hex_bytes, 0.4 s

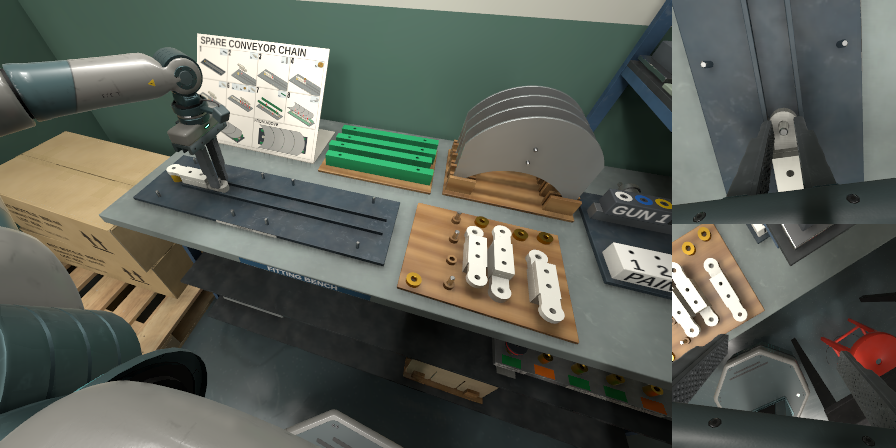R 413 199 128, 12 99 2, 52 -4 -85, 128. L -302 465 578, 0 100 0, -31 0 -95, 24. Base. Head 26 48. Camera 511, 0 74 67, 100 0 0

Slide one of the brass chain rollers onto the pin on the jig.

7FF7FC7FF80080080000085A815654800800800CF7800800800800800
